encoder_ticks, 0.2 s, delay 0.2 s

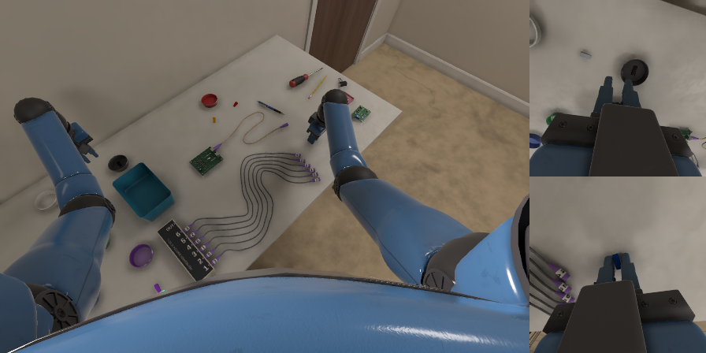R joints 7 36 52 7 -81 -49, 660 -257 14, 12 10 -99, 66 -75 0, 15. L joints 31 39 65 0 -97 11, 593 521 116, 9 5 -99, 66 -75 2, 19. Torso joints 695. Base. Head -6 62. Camera 94 -7 802, 47 -5 -88, -10 -99 0
2124,2454,2637,2126,1123,1490,15,2399,2490,2784,2050,940,2168,19,695,0,0,2048,1980,2753

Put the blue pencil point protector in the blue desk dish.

2123,2453,2642,2125,1120,1491,0,2478,2506,2834,2048,870,2179,19,695,0,0,2048,1982,2754
